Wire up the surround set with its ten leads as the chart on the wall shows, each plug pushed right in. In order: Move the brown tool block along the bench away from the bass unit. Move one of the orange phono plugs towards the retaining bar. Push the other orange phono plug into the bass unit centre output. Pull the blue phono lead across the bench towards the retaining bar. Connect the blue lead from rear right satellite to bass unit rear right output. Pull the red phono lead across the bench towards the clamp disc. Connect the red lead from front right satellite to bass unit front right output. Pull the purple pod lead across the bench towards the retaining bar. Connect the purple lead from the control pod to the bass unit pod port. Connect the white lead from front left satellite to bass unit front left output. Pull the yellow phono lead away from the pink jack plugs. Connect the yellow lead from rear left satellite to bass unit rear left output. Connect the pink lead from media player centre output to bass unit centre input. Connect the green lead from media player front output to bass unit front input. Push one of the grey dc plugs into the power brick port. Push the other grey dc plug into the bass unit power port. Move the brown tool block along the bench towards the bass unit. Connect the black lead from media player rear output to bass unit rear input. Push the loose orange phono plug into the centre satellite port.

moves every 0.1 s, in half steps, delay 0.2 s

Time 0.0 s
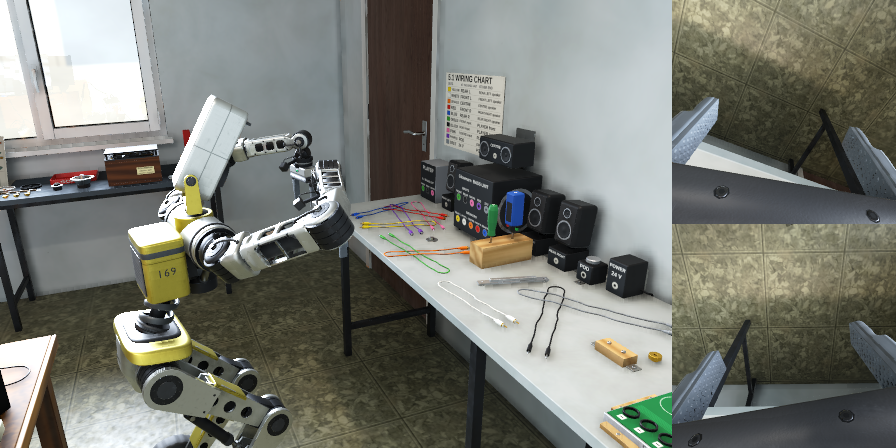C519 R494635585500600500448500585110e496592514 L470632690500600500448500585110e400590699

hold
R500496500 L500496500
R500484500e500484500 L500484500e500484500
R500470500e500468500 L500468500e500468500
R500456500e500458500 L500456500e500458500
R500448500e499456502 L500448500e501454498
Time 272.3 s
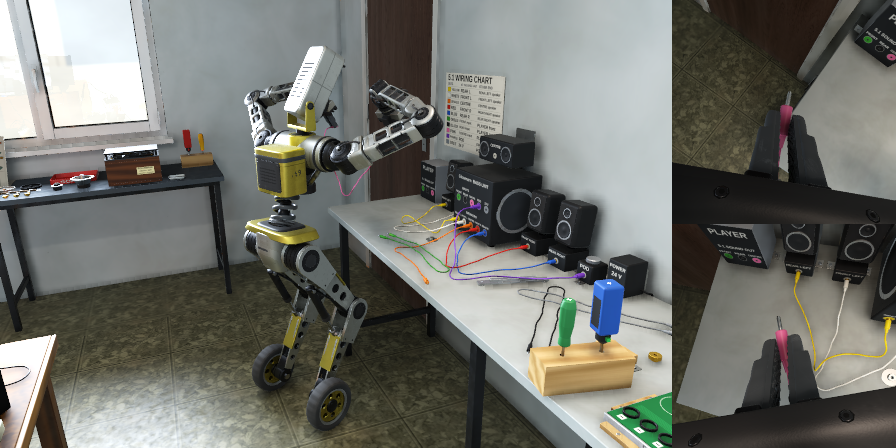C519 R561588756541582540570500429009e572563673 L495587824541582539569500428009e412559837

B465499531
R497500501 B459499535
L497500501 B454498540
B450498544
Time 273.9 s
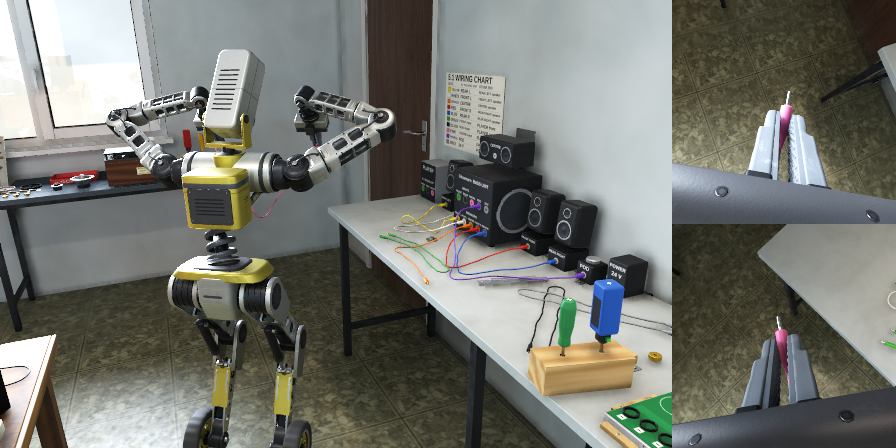C519 R479588723512582556598500480009e536563661 L386587742512582556598500480009e312560711

B432497560
B434497558
B436496556
B439497553
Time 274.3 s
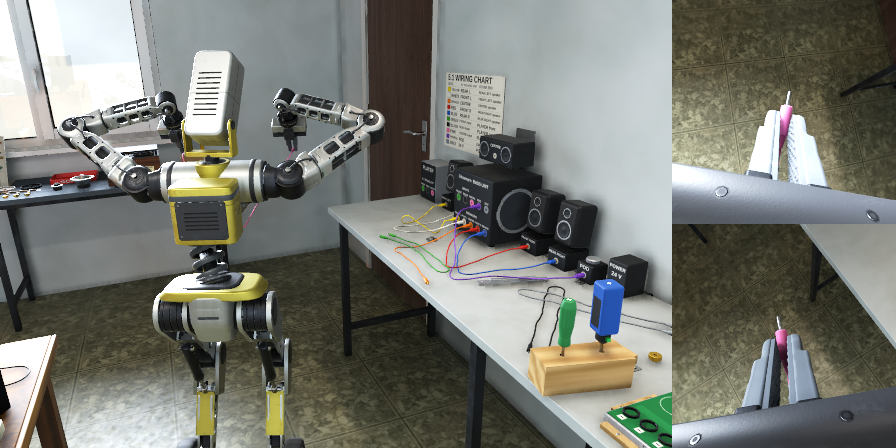C519 R459588703501582557600500499009e526563653 L364587704501582557600500499009e297560660

B444497550
B448498546
B452498542
L502500501 B457499538
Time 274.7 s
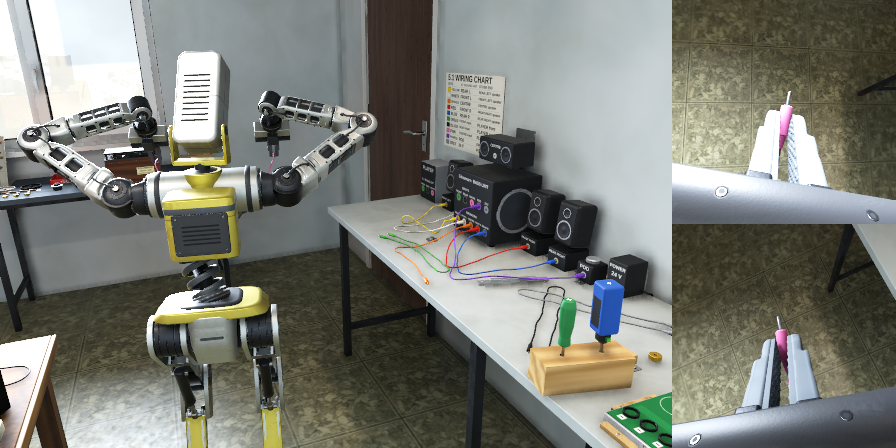C519 R445588684492582557599500515009e519563645 L351587670492582557599500515009e293560613

B462499534
R501500503 B467499529
R502500501 B473499523
B479500518
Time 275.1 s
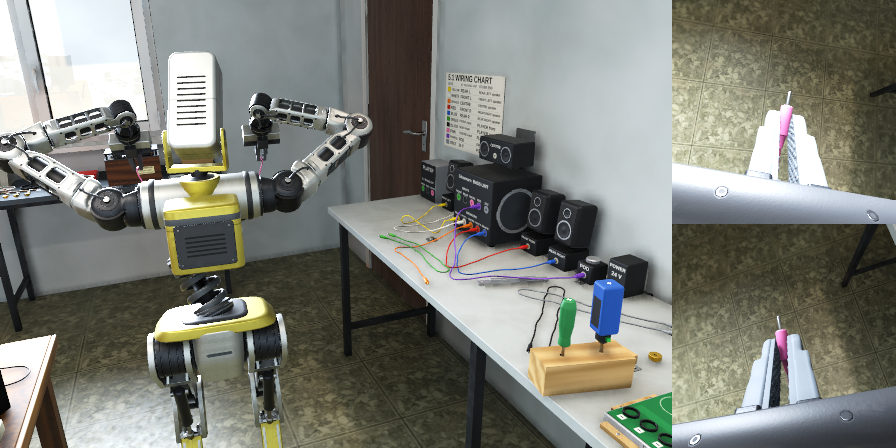C519 R437588669485582556597500526009e515563638 L345587644485582555597500526009e294560580

L501500503 B485500513
L501500503 B491500508
R502500501 B498500502
B503500496
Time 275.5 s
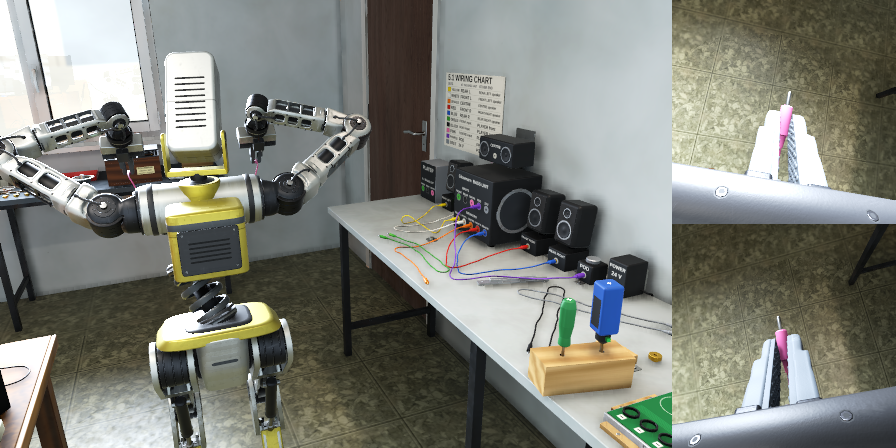C519 R435588661483582555595500531009e513563634 L344587633483582554595500531009e296559564

B508500489
B513500481
B518500474
L501502503500502500500 B522499468
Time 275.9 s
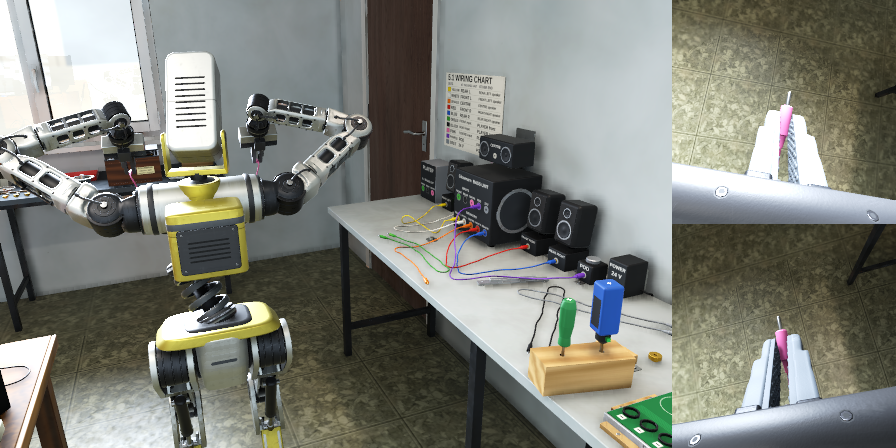C519 R436588663484582555596500529009e514563634 L345587636484582555596500529009e296559566

B526499463
L502500501 B530499456
R502502501 B534498450
B538498445
